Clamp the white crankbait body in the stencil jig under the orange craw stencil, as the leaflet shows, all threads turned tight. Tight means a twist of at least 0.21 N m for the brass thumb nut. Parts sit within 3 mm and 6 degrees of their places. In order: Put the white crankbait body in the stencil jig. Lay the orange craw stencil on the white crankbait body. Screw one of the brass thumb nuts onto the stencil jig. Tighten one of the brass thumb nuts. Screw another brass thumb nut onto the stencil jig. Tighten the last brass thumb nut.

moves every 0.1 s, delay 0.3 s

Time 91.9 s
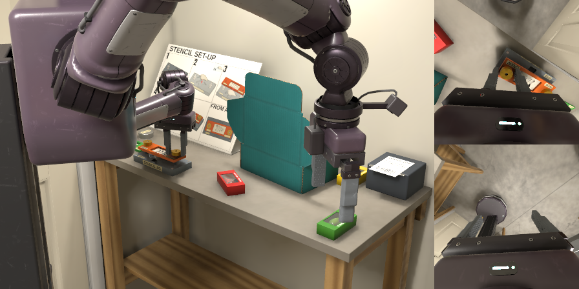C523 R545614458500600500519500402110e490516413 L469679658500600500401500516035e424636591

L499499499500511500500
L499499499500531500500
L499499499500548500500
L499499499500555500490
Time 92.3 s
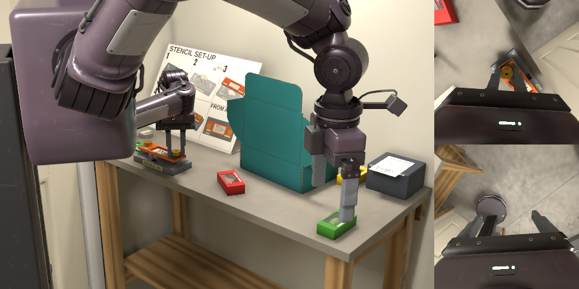C523 R545614458500600500519500402110e490516413 L469679658500600500400500494027e423635592

L498499499500556500500
L498499499500557500500
L498499499500557500500
L498499499500556500500
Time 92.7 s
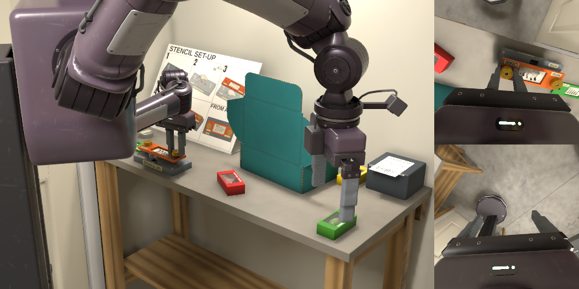C523 R545614458500600500519500402110e490516413 L470679658500600500421500561027e426637587

L498499500500556500500
L498499500500556500500
L498499500500556500500e511502490
L498499500500556500500
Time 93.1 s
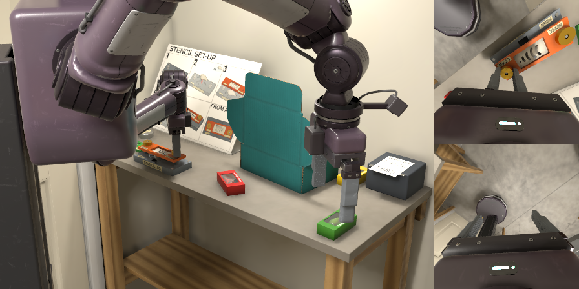C523 R545614458500600500519500402110e490516413 L470679658500600500496500600027e429639581

L498499500500557500500
L498499501500557501500
L498499501500552501510
L498499501500533500509
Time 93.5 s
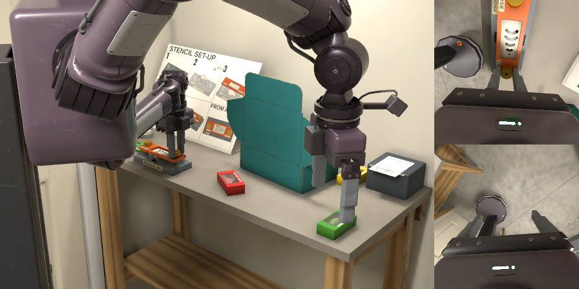C523 R545614458500600500519500402110e490516413 L470679657500600500574500568027e433639576

L498499501500513500500
hold
hold
hold
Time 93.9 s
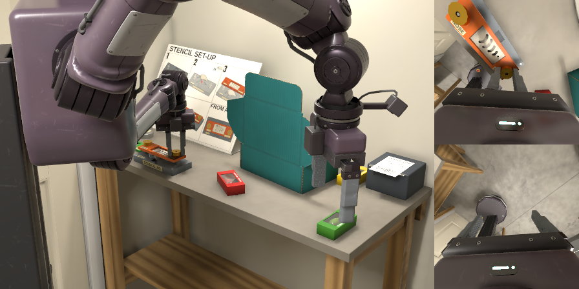C523 R545614458500600500519500402110e490516413 L470679657500600500599500511027e437640574

hold
hold
hold
hold
L499500500500476500500
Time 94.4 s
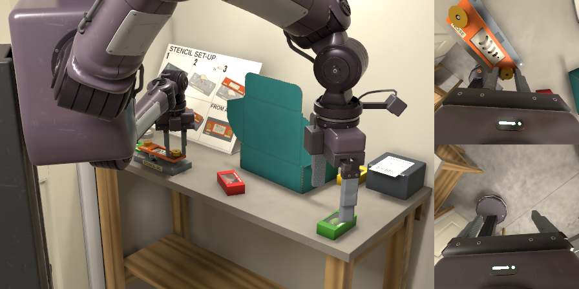C523 R545614458500600500519500402110e490516413 L469679658500600500599500511036e437640574

L499500500500451500500
L499499500500444500500
L499499499500444500500
L499500499500444500500
L500500500500443500500
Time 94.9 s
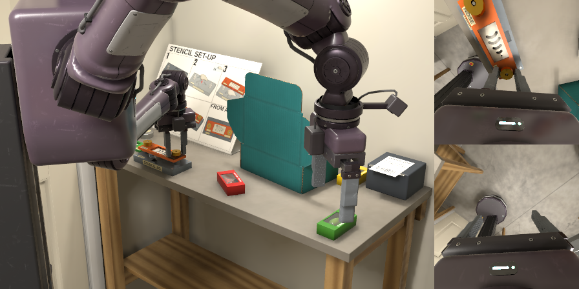C523 R545614458500600500519500402110e490516413 L469679658500600500589500546036e435640576

L499499500500443500500
L499499500501444500500
L499499500501444500500
L499500499500443500500
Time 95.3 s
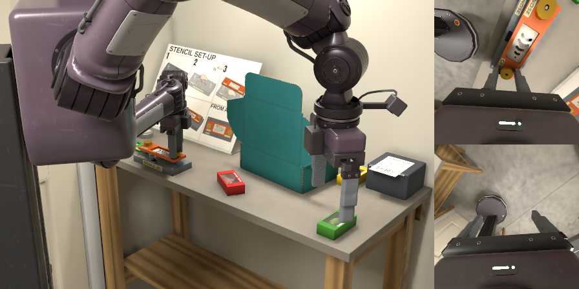C523 R545614458500600500519500402110e490516413 L469679658500600500522500598036e431639580

L499499499500443499500
L499499500500444500500
L499500500500444500500
L499500500500447500485
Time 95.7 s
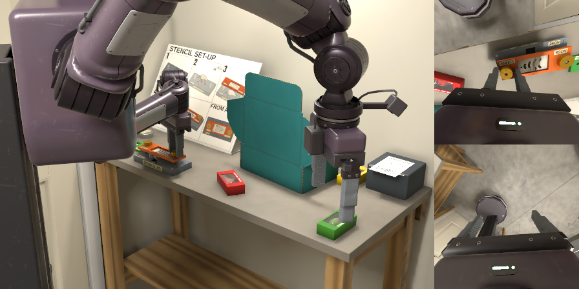C523 R545614458500600500519500402110e490516413 L469679658500600500439500579036e427638585

L499499499500463500500
L499499499500481500500
L499499499500497500500
L499499499500511500500
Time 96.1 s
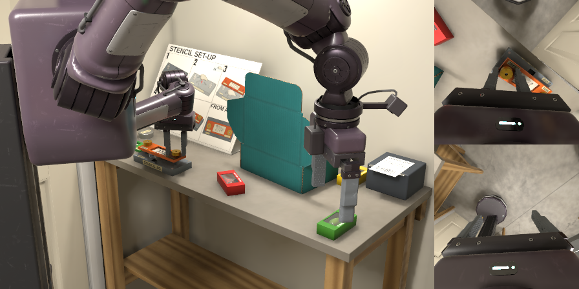C523 R545614458500600500519500402110e490516413 L469679658500600500400500507036e424636592

L499499500500531500500
L499499500500548500500
L499499500500555500500
L499499500500556500490
